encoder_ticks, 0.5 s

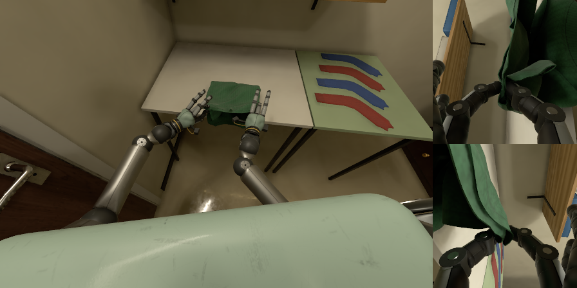R joints -2 10 -31 109 57 -16 -7, 604 -258 852, 91 -41 -5, 5 -1 100, 0, tips 0 -12 146, 23 79 145, 0 5 148, -23 85 142. L joints 14 20 -23 94 -35 3 26, 620 -17 851, 55 -83 -4, -5 2 -100, 0, tips 0 8 146, 23 -77 145, 0 -10 147, -23 -79 145. Torso joints 651. Base. Head -6 59. Camera 121 -7 1363, 51 -6 -86, -11 -99 0
2021,2159,1698,3290,2700,1870,1972,0,0,-12,146,23,79,145,0,5,148,-23,85,142,2213,2272,1783,3113,1655,2088,2348,0,0,8,146,23,-77,145,0,-10,147,-23,-79,145,651,0,0,2048,1976,2717

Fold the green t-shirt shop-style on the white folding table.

2095,2151,1720,3328,2705,1765,1898,0,0,23,122,23,78,145,0,-43,105,-23,89,140,2293,2259,1791,3117,1615,2024,2430,0,0,-28,122,23,-77,145,0,39,108,-23,-79,145,651,0,0,2048,1976,2717
